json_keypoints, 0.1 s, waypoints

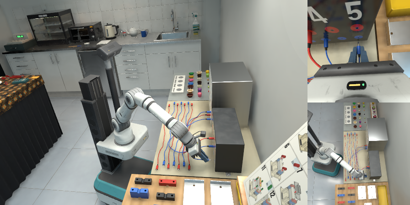R 759 -207 59, 54 18 -82, 31 -95 0, 10. Base. Camera 998 -1059 909, -45 75 -49, 88 46 -11
{"arm": {"points": [694.1, -228.5, 156.9, 754.5, -192.3, 58.6, 764.0, -221.1, 58.5]}, "base": [0.0, 0.0, 0.000]}

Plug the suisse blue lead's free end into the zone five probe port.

{"arm": {"points": [710.9, -226.2, 156.2, 772.7, -193.9, 58.0, 779.3, -212.8, 58.0]}}
